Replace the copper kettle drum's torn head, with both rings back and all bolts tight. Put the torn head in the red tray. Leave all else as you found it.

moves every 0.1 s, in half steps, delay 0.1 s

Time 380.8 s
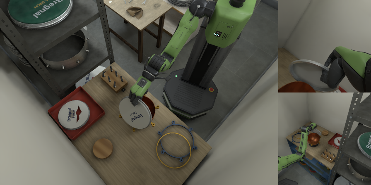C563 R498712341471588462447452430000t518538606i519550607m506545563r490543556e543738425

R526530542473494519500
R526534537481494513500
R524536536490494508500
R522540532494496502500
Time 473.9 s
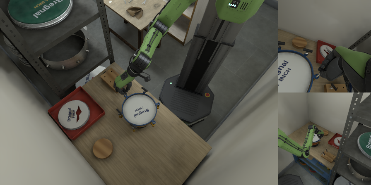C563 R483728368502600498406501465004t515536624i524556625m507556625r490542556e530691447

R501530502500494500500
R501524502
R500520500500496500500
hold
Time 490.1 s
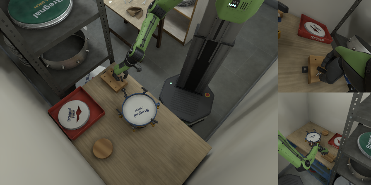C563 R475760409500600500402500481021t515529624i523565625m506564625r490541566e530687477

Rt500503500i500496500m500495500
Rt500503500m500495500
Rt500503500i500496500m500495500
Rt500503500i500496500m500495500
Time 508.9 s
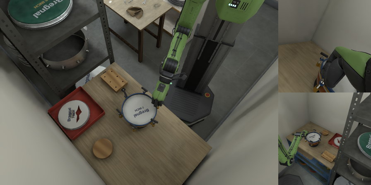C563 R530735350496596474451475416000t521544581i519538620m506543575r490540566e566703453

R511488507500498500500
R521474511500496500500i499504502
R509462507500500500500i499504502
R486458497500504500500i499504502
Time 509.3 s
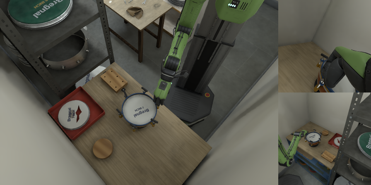C563 R533731351496596474453475416000t521544581i518544623m506543575r490540566e568703454

R446478481502510499500i499504502
R411502473504516499500
R394512473502520499500
R392508478500520500500
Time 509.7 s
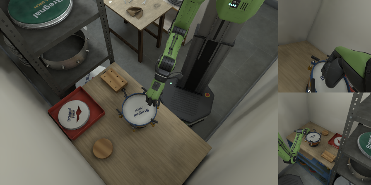C563 R522728348494597475447476419000t521544581i517547624m506543575r490540566e559702449

R392500484501522502500
R390492491501522502500
R390486496498524501500
R393488499498522501500
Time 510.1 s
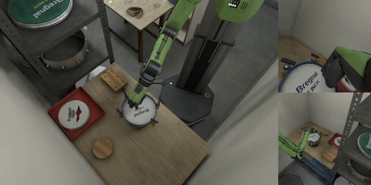C563 R499728345490597477434477428000t521544581i517547624m506543575r490540566e544697443

R415502501498516501500
R444520504498508501500
R474534503
R492540501498498501500
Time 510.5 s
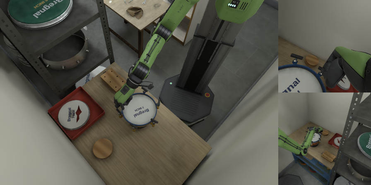C563 R481730345487597477426475437000t521544581i517547624m506543575r490540566e535693439

R501528485498496501500
R499510468500496500500
R487498464
R474498471501502502500
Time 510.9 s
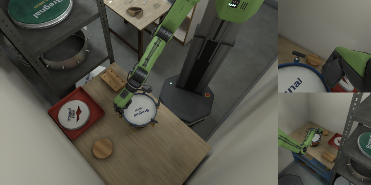C563 R480735340488596476428475436000t521544581i518545624m506543575r490540566e536692435

R465498487500504500500i500503501
R461500504500506500500
R466500523500508500500i499503501
R480500537500508500500
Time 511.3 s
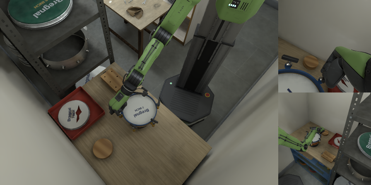C563 R474735338487596477425475438000t521544581i518545624m506543575r490540566e533690430

R499502543i499504501
R516500539
R530500525500496500500
R539500507500494500500
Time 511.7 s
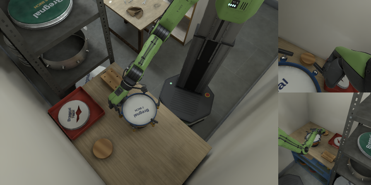C563 R474735346486596477424475440000t521544581i517550625m506543575r490540566e532691437

R540500487500492500500
R532500471500492500500
R515498458500494500500
R498498454i499503501
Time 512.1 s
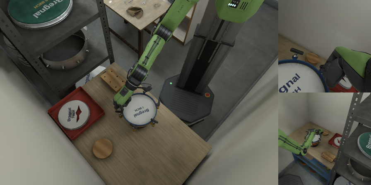C563 R481735344488596477427475436000t521544581i517546624m506543575r490540566e535693439

R478498463i499503501
R465500479500504500500
R460498500500506500500i499505502
R463498520500508500500i499505502
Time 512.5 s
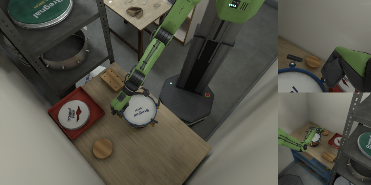C563 R476735337487596477426475437000t521544581i517546624m506543575r490540566e534690430

R477500536500508500500
R494500543
R514500538i500501500
R527500528500498500500i500501500
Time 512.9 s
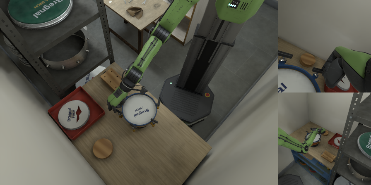C563 R472735344486596477424475440000t521544581i516553626m506543575r490540566e532690435

R538500510500494500500i500499500
R540500492500492500500i500495499
R533500473500492500500
R523500458500492500500
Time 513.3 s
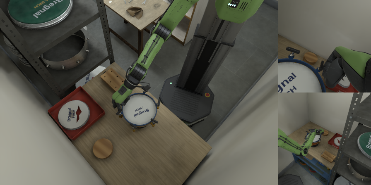C563 R479735346487596477426475437000t521544581i516555626m506543575r490540566e534692440

R505498449i501495498
R486498456498500501500i500498499
R470498475498504501500i500499500
R460500495500506500500
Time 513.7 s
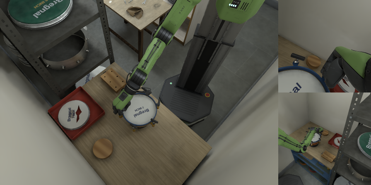C563 R479735338488596476428475436000t521544581i518542622m506543575r490540566e535691432

R462500518500508500500
R471500532500508500500i499504502
R489500540500506500500i499505502
R509500542i499503501
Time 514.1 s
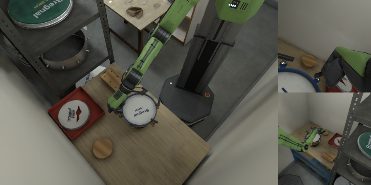C563 R472735341486596477424475440000t521544581i517547624m506543575r490540566e532690432

R525500533500498500500
R537500519500494500500
R539500496500492500500
R537500478500492500500
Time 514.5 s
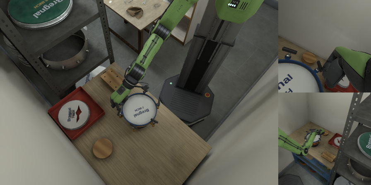C563 R477735347486596477425475438000t521544581i516553626m506543575r490540566e533692440

R524500461500492500500i501496499
R508498452i500497499
R487498458
R474498469500502500500
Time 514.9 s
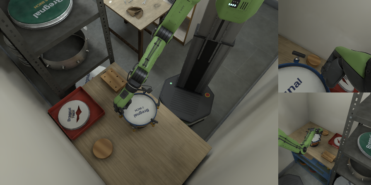C563 R481735341487596476428475435000t521544581i518545624m506543575r490540566e536692435

R477500485
R489500498500502500500i499504502
Ri499505502
hold
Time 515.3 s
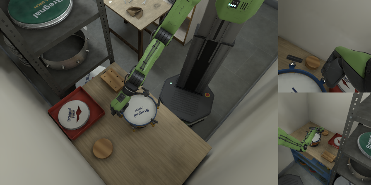C563 R477735337487596477427475436000t521544581i517546624m506543575r490540566e534690430

hold
hold
hold
R483500506500504500500
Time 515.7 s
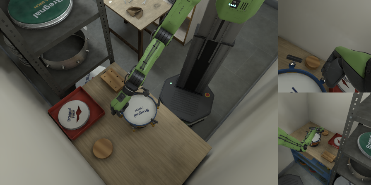C563 R477735337487596477427475436000t521544581i517548624m506543575r490540566e534690430

R469500515500508500500
R472500527500508500500
R484500538500506500500
R506502540
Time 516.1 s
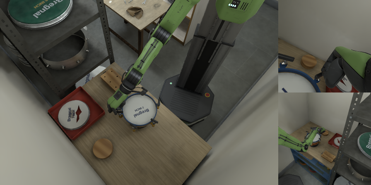C563 R472735341486596477424475440000t521544581i517550625m506543575r490540566e532689432

R521500535500500500500i499500500
R534498517500496500500i500499500
R539500501500492500500
R535500479500492500500i501496499
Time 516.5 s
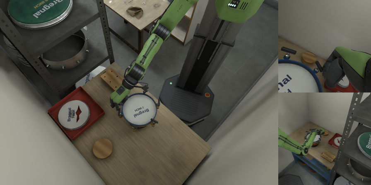C563 R476735347486596477425475439000t521544581i516554626m506543575r490540566e533692439

R526498465500492500500i501495499
R510498458i501494498
R495498457
R492498471i500499500
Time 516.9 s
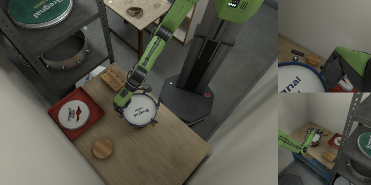C563 R480735342487596477428475436000t521544581i518543623m506543575r490540566e536692436

Ri500502501
Ri499504502
R496498499
R492498496i499506502
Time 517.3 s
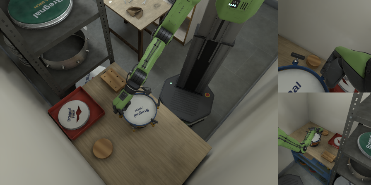C563 R480735339488596477428475435000t521544580i518541622m506543575r490540566e535692433

R481498488500502500500i499506502
R472498482t500501500i499506502
R476498486498502501500i499507502
Ri498508503
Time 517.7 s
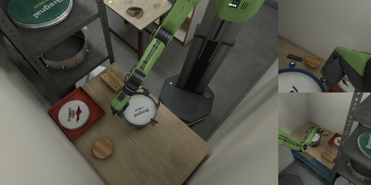C563 R477735337487596477427475436000t521543581i518542622m506543575r490540566e534690430

hold
Ri498508503
Ri498510503
R492500501i498511503
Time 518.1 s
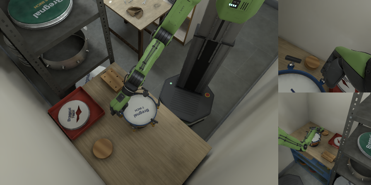C563 R476735337487596476427475437000t521544580i518544623m506543575r490540566e534690429

R485500505500502500500i498512503
R476500511500504500500i498511503
R479500508i497514504
Ri498508502
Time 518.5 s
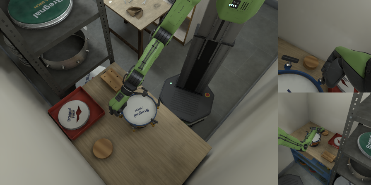C563 R474735338487596476426475438000t521544580i517550625m506543575r490540566e533690430

Ri499502500
R498498501500500500500i501492498
R501494497i501492498
R497478497500502500500
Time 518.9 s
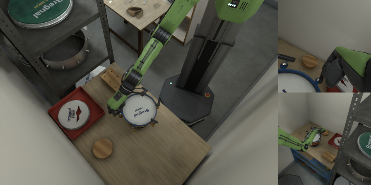C563 R473735339487596477425475438000t521544580i516554626m506543575r490540566e532689430

R489464500500506500500i501494499
R485456505500506500500i501495499
R487458505500506500500
R492474503i500499500
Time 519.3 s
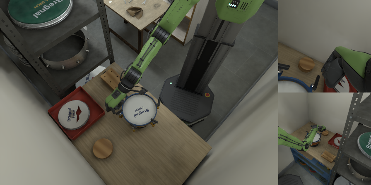C563 R471729339486596477424475441000t521544580i517548625m506543575r490540566e531688430

R496490501500502500500
hold
Ri500501500
R504502501
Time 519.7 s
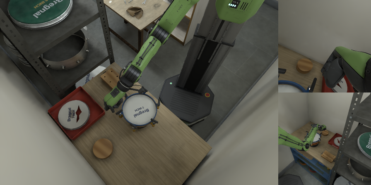C563 R470725339485596477422475442000t521544580i517546624m506543575r490540566e529688430

R532504495500494500500
R558510489500488500500
R546522492500490500500
R520534497500494500500
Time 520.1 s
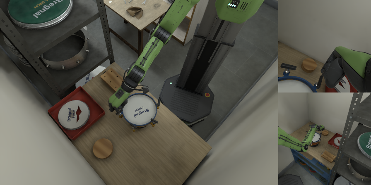C563 R477727338487596477426475438000t521544580i518546624m506543575r490540566e532690431

R504540499500496500500i500502501
R500538500
R496522499
R492508501i499501500
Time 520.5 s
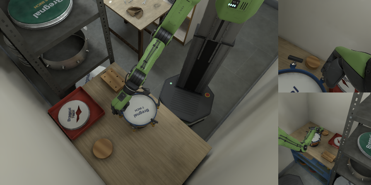C563 R478735338488596477427475436000t521544580i518547624m506543575r490540566e535691431

R490500502
R491500503500502500500
hold
hold
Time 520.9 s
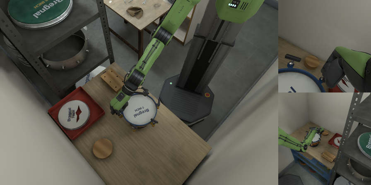C563 R476735338487596476427475437000t521544580i518546624m506543575r490540566e534690431

hold
R490498514500504500500
R484498525500506500500
R484500521i500502501
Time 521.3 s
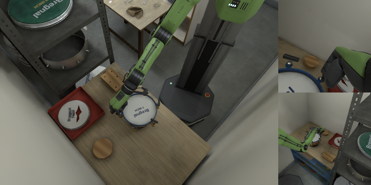C563 R475735339487596476426475438000t521544580i518546624m506543575r490540566e533690431

hold
R488502519
Ri499504501
R487502517
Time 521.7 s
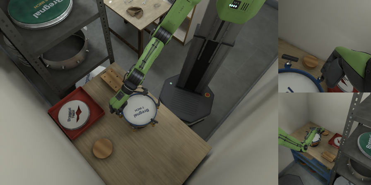C563 R475735339487596476425474439000t521544580i518546624m506543575r490540566e533690432

hold
R488500515i499504501
R494492500i498504501
R498482484502498499500
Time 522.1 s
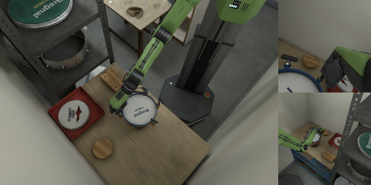C563 R475735339487596476425475439000t521544580i518546624m506543575r490540566e533690432

R504460482i498505501
R517450489i498505501
R556466484503490501500i499503501
R592494479503480501500i500502501
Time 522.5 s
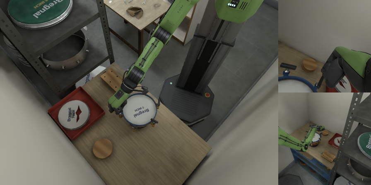C563 R476727337487596477426475438000t521544580i517547624m506543575r490540566e533689430

R608508480502476499500i500501500
R606508487502478499500i500499500
R606504493500478500500
R607500495499478498500
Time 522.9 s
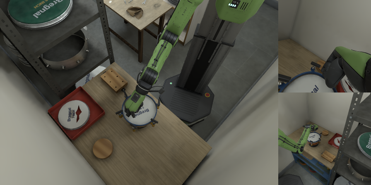C563 R499728333491597477437476426000t521544580i517548625m506543575r490540566e543695431

R608494499499478498500
R604492500497480499500
R580508503497484499500
R550526503500490500500
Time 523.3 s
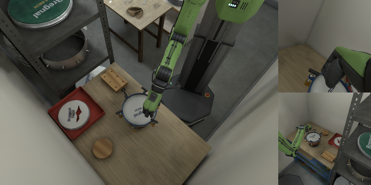C563 R520727333495596474449475418000t521544580i517548625m506543575r490540566e556699434

R524540502500494500500
R509544497
R511528483499496498500
R514508467500496500500
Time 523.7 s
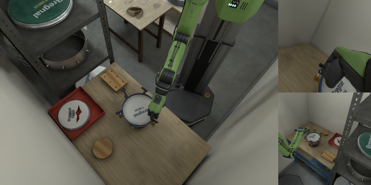C563 R525735333496596474453475416000t521544580i517548625m506543575r490540566e562701436

R503500461
R485500465i500501500
R470500475500504500500i499504501
R461500491500508500500i499506502
